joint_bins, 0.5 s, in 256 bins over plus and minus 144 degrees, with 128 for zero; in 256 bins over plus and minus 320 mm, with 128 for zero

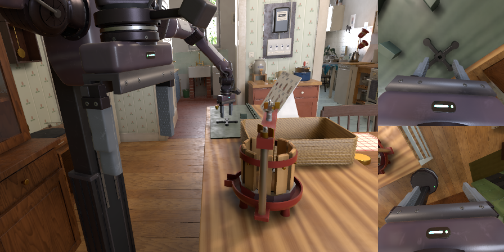R joints -17 123 16 121 -69 24 135, 392 -348 338, 0 0 -100, 0 -100 0, 110. L joints 66 87 -128 51 -33 33 -136, 196 749 62, 1 0 -100, -49 -87 0, 60. Torso joints 918. Base. Camera 565 -575 447, -41 86 -31, 91 41 -6

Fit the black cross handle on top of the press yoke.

128 128 128 128 128 128 128 255 110 121 136 121 138 132 136 139 128 128 128 128
